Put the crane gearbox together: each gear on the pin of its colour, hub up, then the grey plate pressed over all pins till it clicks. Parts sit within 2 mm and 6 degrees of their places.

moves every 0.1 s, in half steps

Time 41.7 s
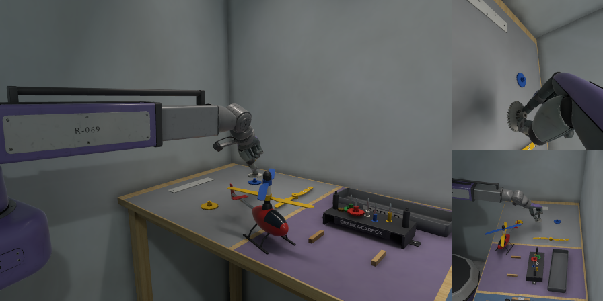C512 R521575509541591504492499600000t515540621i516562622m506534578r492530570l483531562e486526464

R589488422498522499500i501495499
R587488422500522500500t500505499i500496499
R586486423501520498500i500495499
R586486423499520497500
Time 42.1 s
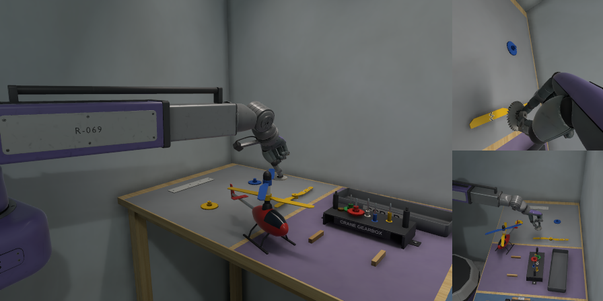C512 R539572494542591498506499600000t515540622i516563622m506534578r492530570l483531562e498525453

R586486423498520499500i500496499
R586486423500522500500r500500499
R588486424500522500500
R586488425500522500500
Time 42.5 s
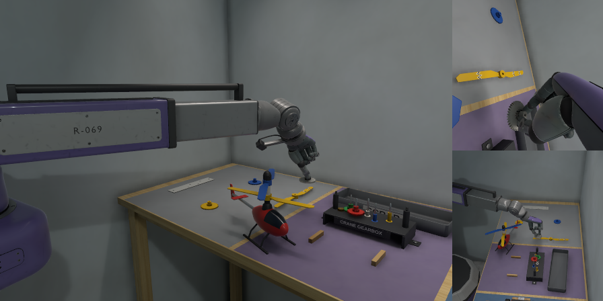C512 R557570478540591492521500598000t515540622i516563622m506534578r492530570l483531562e511522443

R588488424499520497500
R589488422499520497500
R589486422498520499500
R584488425500522500500
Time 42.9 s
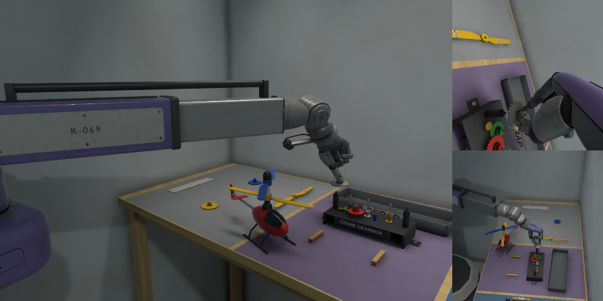C512 R575568463539591486534500594000t515540622i516563622m506534578r492530570l483531562e524521434

R583492426501522498500
R567504442501516498500
R543520460498510499500
R520522480t500506498i501495499
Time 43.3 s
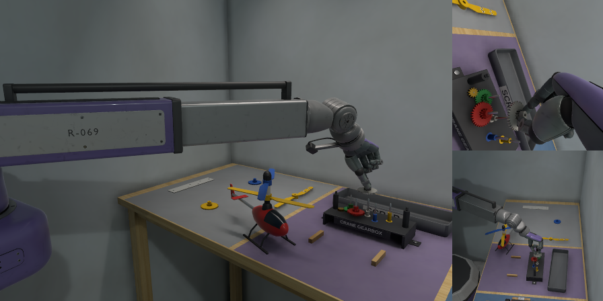C512 R587570453537591482544500590000t515540622i516563622m506534578r492530570l483531562e535522427

R507512492t500505498i500496499
R501502498501502498500
hold
Rr499500500
